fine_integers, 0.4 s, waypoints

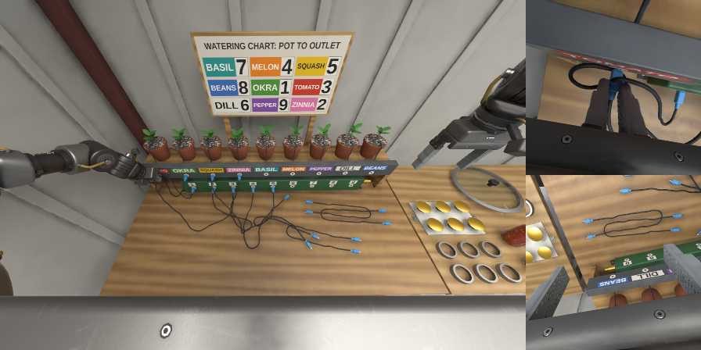R 425 -465 442, 0 0 -100, -1 100 0, 110. L 600 484 145, 41 1 -91, 1 -100 0, 12. Base. Head 0 52. Camera 120 -1 782, 62 0 -79, 0 -100 0
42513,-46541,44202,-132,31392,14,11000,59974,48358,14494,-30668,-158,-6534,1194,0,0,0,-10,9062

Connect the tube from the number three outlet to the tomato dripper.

42083,-46645,44308,-131,31383,23,11000,62206,48405,14413,-30581,-230,-6838,0,-20,0,8,-15,9062
